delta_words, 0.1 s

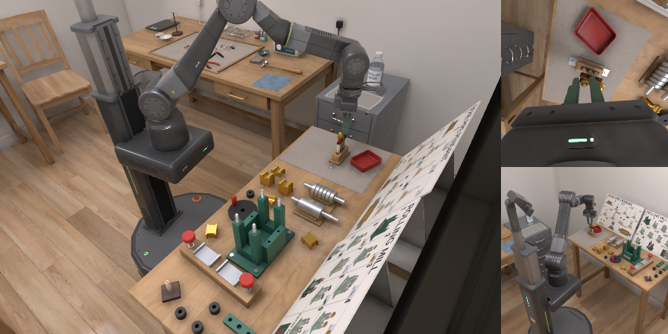R 265 637 934, -1 100 0, -24 0 -97, 19. Base. Camera 753, -5 64 77, 100 7 0

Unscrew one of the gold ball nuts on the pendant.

R right 0 cw 28 B500500500
